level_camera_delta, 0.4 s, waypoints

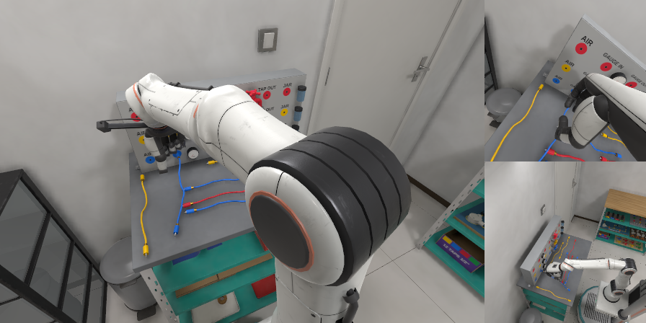R -248 458 554, -1 100 -7, -29 6 96, 11, tips 25 43 155, 25 90 157, 9 62 105, -14 57 94, -30 55 85. Base. Head -23 38. Camera 586, 0 62 78, 100 0 0

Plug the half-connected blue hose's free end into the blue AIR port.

R517530455477448515499t500500500i500500500m500500500r500500499l500500500 B500500500
